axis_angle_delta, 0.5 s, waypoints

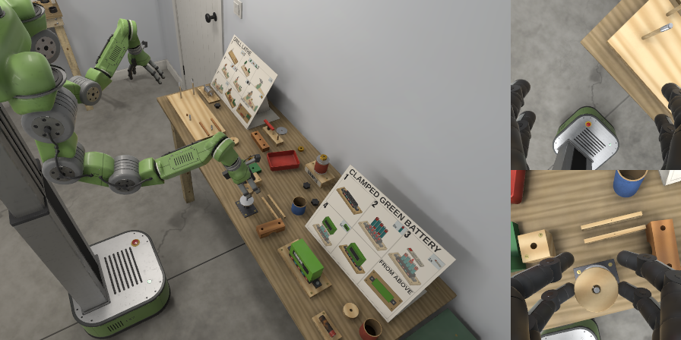R 597 -330 128, 43 -9 -90, -20 -98 0, 42, tips 18 -29 146, 18 29 146, -18 30 147, -18 -30 146. L 451 434 187, 17 11 -98, 72 -70 5, 126, tips 18 74 147, 18 -74 147, -18 -74 147, -18 74 147. Base. Camera 176 -1041 1113, 35 58 -74, 88 -48 4

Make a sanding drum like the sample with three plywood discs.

right position: 0.0 0.0 -5.3; rotation: -0.33 -0.94 0.10 0.2; gripper: 5.3; thumb: 0.0 -0.7 0.0; index: 0.0 0.7 0.0; middle: 0.0 0.1 -0.1; ring: 0.0 -0.2 0.0
left position: 0.0 0.0 0.0
base: 0.0 0.0 0.0
